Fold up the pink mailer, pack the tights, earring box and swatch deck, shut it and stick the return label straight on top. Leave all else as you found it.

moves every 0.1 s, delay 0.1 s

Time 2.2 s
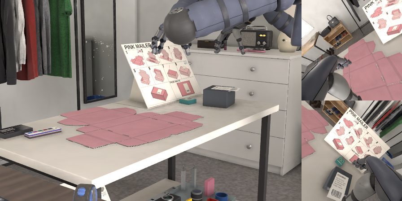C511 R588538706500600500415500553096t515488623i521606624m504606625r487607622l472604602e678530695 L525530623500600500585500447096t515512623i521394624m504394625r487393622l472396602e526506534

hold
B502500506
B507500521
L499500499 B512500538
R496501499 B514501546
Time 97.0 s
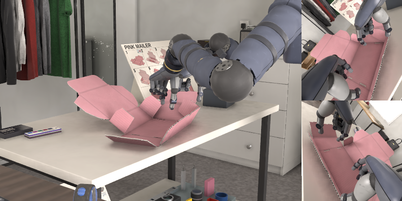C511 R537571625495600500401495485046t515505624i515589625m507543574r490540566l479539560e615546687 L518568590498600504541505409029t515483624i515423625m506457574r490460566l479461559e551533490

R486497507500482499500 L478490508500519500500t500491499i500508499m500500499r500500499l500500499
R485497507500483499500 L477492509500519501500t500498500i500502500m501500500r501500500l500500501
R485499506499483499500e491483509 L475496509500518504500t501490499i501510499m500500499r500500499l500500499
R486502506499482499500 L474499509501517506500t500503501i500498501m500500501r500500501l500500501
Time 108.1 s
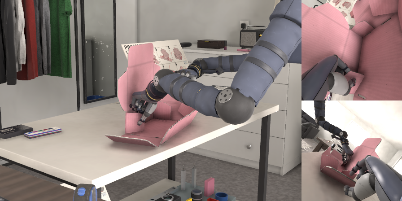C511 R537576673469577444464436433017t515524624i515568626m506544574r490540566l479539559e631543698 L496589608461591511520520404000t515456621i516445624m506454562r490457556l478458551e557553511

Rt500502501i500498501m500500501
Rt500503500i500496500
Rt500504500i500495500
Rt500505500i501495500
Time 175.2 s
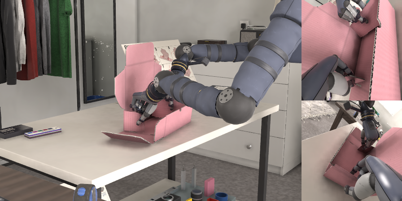C511 R528584652498600496451495413015t515526624i515569625m506544569r490540562l479540556e613536696 L496589609460591513519522404000t511457621i517447624m506454561r490457556l478458551e558553511

R499509507t500501500m500500509r500500502
R499510507i500496500m500500509l501500501
R500510508i500495499m500501510r500500502l501500501
Rr500500502
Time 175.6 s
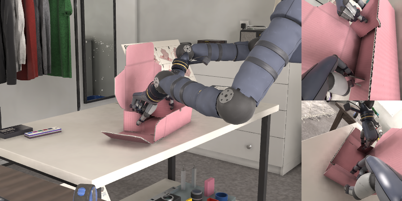C511 R528584653497600496451495413014t515527624i515570626m506542574r490540564l479539559e614535696 L496589609460591513519522404000t511456621i517447624m506454561r490457556l478458551e558553511

Ri500495499r500500502
Ri500495499
Ri500494499m500501506
Ri501494499m500501505
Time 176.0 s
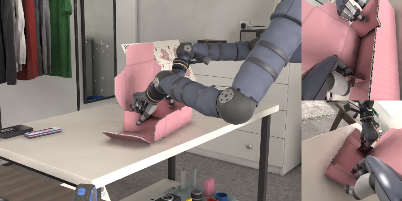C511 R529583653497600496452494413014t515527624i515569626m506543576r490540566l479539559e614535697 L496589609460591513519522404000t511456621i517447624m506454561r490457556l478458551e558553511

Ri501494499
Ri501494499m499501504
R498511505
R498507505501501497500
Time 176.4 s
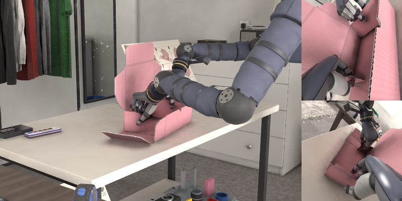C511 R529583653497600496451494413013t515527624i515568626m506543575r490540566l479539559e614535697 L496589609460591513519522404000t511456621i517447624m506454561r490457556l478458551e558553511

R498503504502501496500t500505500i500497499m500500501
Ri500499500m500500499
R497504503
R497504503500500499500t500504500
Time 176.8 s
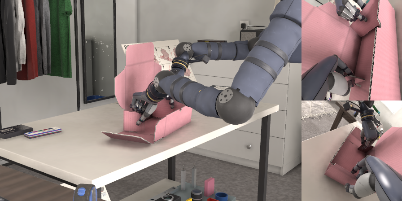C511 R529583654499600497451497413010t515531624i515569626m506544575r490540566l479539559e614535697 L496589609460591513519522404000t511457621i517447623m506454561r490457556l478458551e558553511

Rt500504500
Rt500504500
Rt500504500
Rt500504500
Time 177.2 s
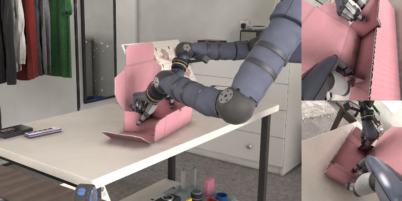C511 R529583654499600497451497413006t515535624i515569626m506543575r490540566l479539559e613534697 L496589609460591512519522404000t511457621i517447623m506454561r490457556l478458551e558553511

Rt500504500
Rt500504500
Rt500504500
Rt500504499i500496499
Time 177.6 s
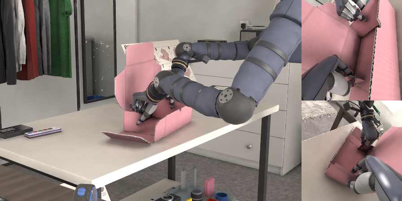C511 R529583654499600497451497413002t515539624i515569626m506543575r490540566l479539559e613534697 L496589609460591512519522404000t511457621i517447623m506454561r490457556l478458551e558553511

Rt501514494i502482495m500500498r500500499l500500499
Rt503526487i505470488m500500497r500500497l500500497
Rt504532482i506464484m500500497
Rt504530483m500500497r500500497
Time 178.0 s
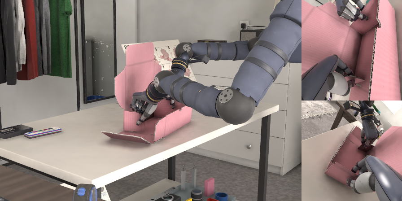C511 R529584654499600498451498413000t516544623i519563625m506544572r491540564l479539557e613534697 L496589609460591512519522404000t511457621i517447623m506454561r490457556l478458551e558553511

Ri502470485m500500497r500500497l501501498
Rm500500497l501501498
Rm500500497r499500497l501501498
Rt506529483m500500497r499500497l500500498
hold
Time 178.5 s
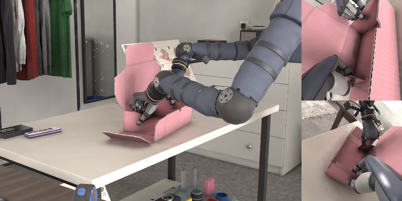C511 R529584654500600497451498413000t515545623i516562624m506544568r490540560l479540555e614535697 L496589609460591512519521404000t511457621i517447623m506454561r490457556l478458551e558553511

Ri506471486m500500497r500501498l500500498
hold
hold
R497505501m500501498r500501499l500501499
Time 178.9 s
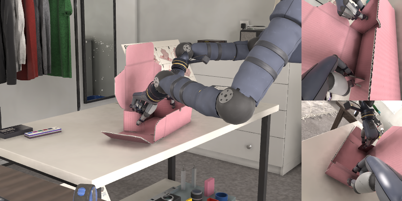C511 R529584654500600497451498413000t515545623i515562624m506544564r490541557l479540552e614535697 L496589609460591512519521404000t511457621i517447623m506454561r490457556l478458551e558553511

R497509502
R498512502
R498515502t506528484r500501499
R498519503
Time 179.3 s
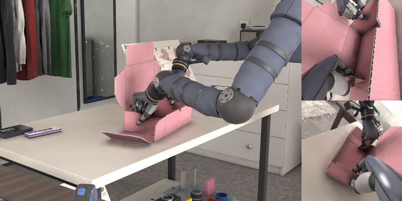C511 R529584654499600497451497413000t515545622i515562624m506545563r490542557l478541551e614535697 L496589609460591512519521404000t511456621i517447624m506454561r490457556l478458551e558553511

R498522504
hold
hold
R499521504
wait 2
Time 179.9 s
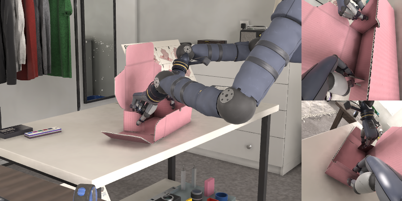C511 R529585654497600496451495413000t515545622i516562624m506545562r490542556l478541551e614535696 L497589609460591512519522404000t510456621i517447623m506454562r490457556l478458551e558553512

R499524505t504525487i505474489
R498527506t503522489i504477491
R498529507t503520491i504479493
R499531508t502518491i503481493
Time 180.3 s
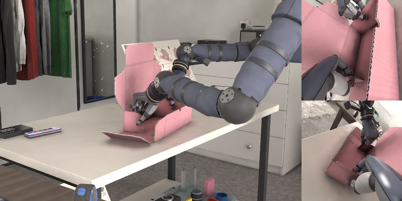C511 R529585654497600496451495413000t515544622i516562624m506546561r490542556l478541551e614536696 L497589608460591512519521404000t510456620i517447623m506454562r490457556l478458551e558553512

R499531509t502518492i503482494
R499531509t502518492i502484494 L497521500
Rt502517493
Ri502485495
Rt502517493
hold
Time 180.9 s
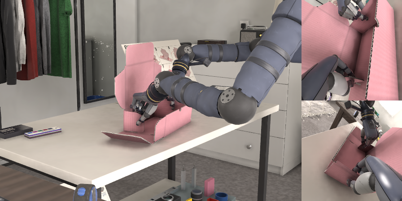C511 R528585654495600497452495413000t515542623i516561624m506546560r490542556l478541551e614536696 L497589608460591512519522404000t509456620i517447623m506454562r490457556l478458551e558553512

Rt502517493
Ri503486495
Rt502520491i503483493
R500526508t504530484i505474487
R500521507t504531484i505472487
R499516505t504531483
R499512504
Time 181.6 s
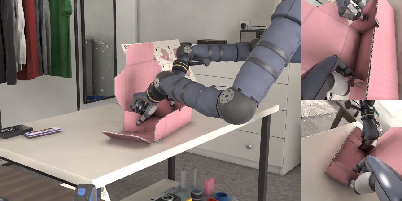C511 R528585654497600497451496413000t515543623i516560624m506546560r490542556l478541551e614536696 L497589608460591512519522404000t509456620i517447623m506454561r490457556l478458551e558553512

R499507502
R498504501
R498503501
hold
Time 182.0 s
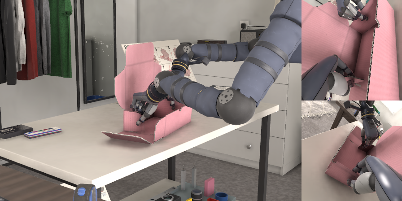C511 R529585654499600497451497413000t515543623i516561624m506545561r490542556l478541551e614535696 L497589609460591512519521404000t509456621i517447623m506454561r490457556l478458551e558553511

L496518497497500496500
L497515497
L497512498497500496500
L497509498
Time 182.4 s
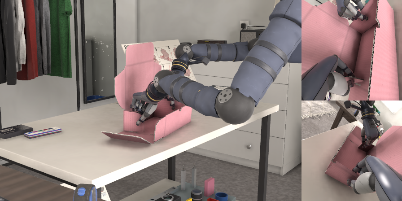C511 R529585654499600497451497413000t515543623i516561624m506545561r490542556l478541551e614535696 L497589608461592511519520404000t509456621i517447623m506455561r490457556l478458551e558553511

L497506498498500496500
L497504499
L498504500
hold
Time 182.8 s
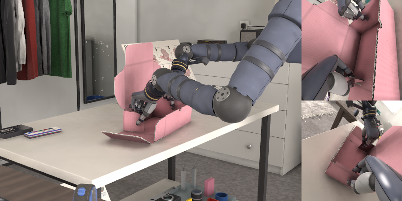C511 R528585654499600497451497413000t515543623i516561624m506545561r490542556l478541551e614535696 L496589608464593510520518404000t510457621i517447623m506455561r490457556l478458551e556552511

hold
R499501501 L499504499
R499500501t504523488i504478490m500500501
R499499501t501508497i501492498
Rt500499500i500501500m500501500
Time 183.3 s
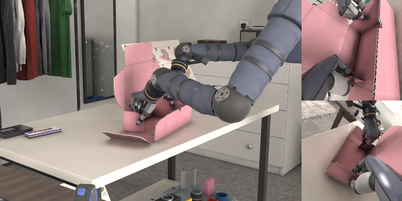C511 R528585654500600497451497413000t515543623i516561624m506545561r490542556l478541551e614535697 L496589608464593510520518404000t510457621i517447623m506455562r490457556l478458551e556552511

Rt500499500i500501500m500501500
Rm500500499 Lt509474487
R499501500m500499500
hold
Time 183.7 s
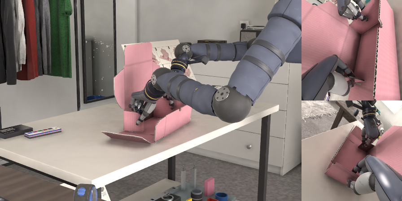C511 R528584654500600497451498413000t514541623i515565625m506545561r490542556l478541551e614535697 L496589608464593510520518404000t510457621i517447623m506455562r490457556l478458551e556552511

Ri500497499
hold
Rt501502499i501496499 L499505500
hold
Rt501503499
Rt501499500i500500501m500499511r500498510l501498508
R501500500t501503499i500496499r500498509l501498507
R502500500t501509497i501490497m500500506r500499504l500499503
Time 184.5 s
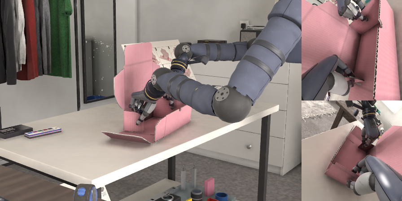C511 R528584654500600497451498413000t515540623i516564625m506544564r490542558l479541553e614535696 L496589608464593510520518404000t510457621i517447623m506455562r490457556l478458551e556552511

R503501501m500501498r500500497l500500498
Rm500500497r500500497
Rt501506498i501493498m500500497r500500497l501501498
Rt501504499i501494499m500500497r500500497l501501498
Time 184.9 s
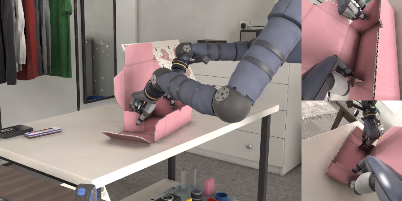C511 R529584654500600497451498413000t515543623i515563624m506544568r490540561l479540555e614535697 L496589608464593510520518404000t510457621i517447623m506455562r490457556l478458551e556552511

Rt501502499i501496499m500500497l500501498
Rt500501500i500497499m500501497r500501497l500500498 L498504500498500497500
Rt500499500i500498499m500501499r499501499l500501498 L498502500497500495500
Ri500498500m500500501r499502500l500501500 L498502500497500496500
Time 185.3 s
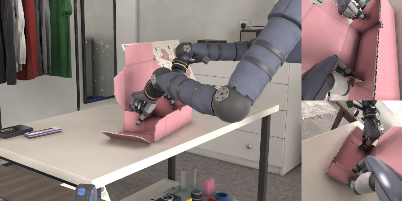C511 R529584654500600497451498413000t515542623i516563625m507544564r491540559l479541553e614535697 L496589608464593510520518404000t510457621i517447623m506455562r490457556l478458551e556552512

Rm500499503r500501501l500500501
Rt500503499i501495499
Rt501503499m500501500r500500499
Ri501496499m500501499l500500499
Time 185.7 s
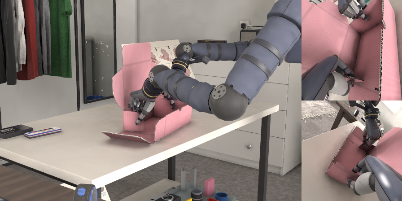C511 R529584654500600497451498413000t515541623i515564625m507544566r490542558l478541553e614535697 L496588608468594507520515403000t510457621i517447623m506455562r490457556l478458551e554551513

Rt501502500
Ri500495499
R500500500
Rt500503499
R501500501t501513495i502486496m500500501r500500501l501500501
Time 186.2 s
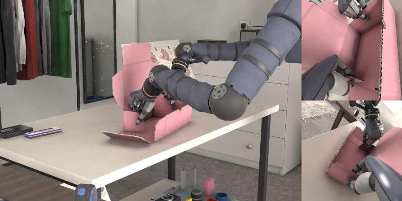C511 R529584654500600497451498413000t515542623i515564625m507545565r490542557l478541552e614535697 L496588608468594507520515403000t510457621i517447623m506455562r490457556l478458551e554551513

Rt503524488i505475489
Rt504529484i506468485m500500499r500501500l501500500
Ri504468484r500501499l500501499
Rr500501498l500501498
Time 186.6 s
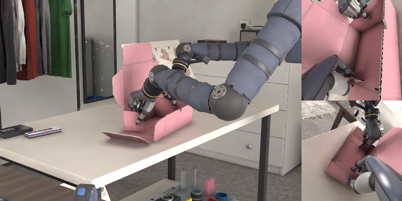C511 R529584654500600497451498413000t518545622i521562625m507545565r490542558l479541553e615535697 L496588608468594507520515403000t510457621i517448623m506455562r490457556l478458551e554551513

R499500500m500500499
Rt505528484
hold
R500503500
R500507500
R501510501
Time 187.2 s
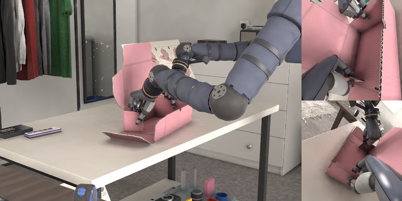C511 R529584655500600497451497413000t515545622i516562624m507544563r490543556l478542551e615535697 L496588608468594507520514403000t509457621i517448623m506455562r490457556l478458551e554551513

R501514501
R502518501
R503521502
R503522502
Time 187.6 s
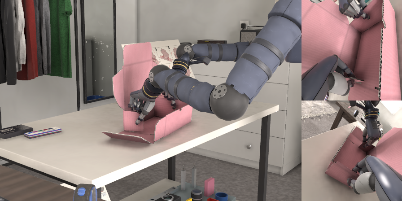C511 R529584655498600497451496413000t516544622i516562624m507545563r490543556l478542551e615535697 L496588608468594507520515403000t509456621i517447623m506455562r490457556l478458551e554551513

R503522502
R503522502
hold
hold
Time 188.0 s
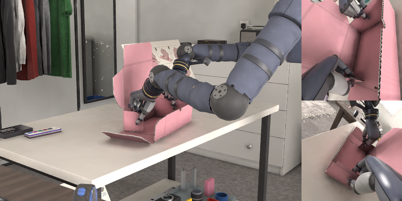C511 R529585655497600496451496413000t516544622i517561624m507545562r490543556l478542551e615536697 L496588608468594507520515403000t509456621i517447623m506455562r490457556l478458551e554551513

R504524502t504527486i505472487
R504527502t503524488i504475489
R505529502t503522489i504477490
R505530503t503521490i504479492m500500501
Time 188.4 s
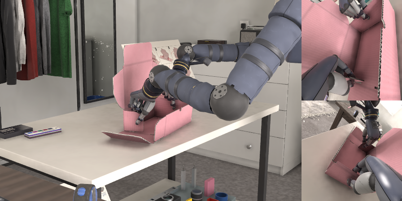C511 R529585654497600496451495413000t515543623i516561624m507545562r490543556l478542551e615536697 L496588608468594507520515403000t509456621i517447623m506455562r490457556l478458551e554551513

R506530503t503521491i504481493
Rt502520491i503482493
hold
R506529504t502520491
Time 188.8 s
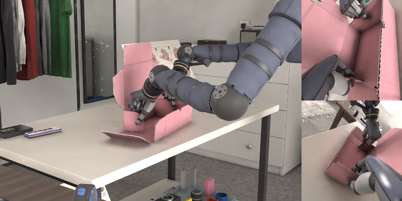C511 R529585654496600496451495413000t515542623i518560624m507546561r490543556l478542551e616536697 L496588607468594507520515403000t509456621i517447623m506455562r490457556l478458551e554551513

Ri502483494
hold
hold
hold
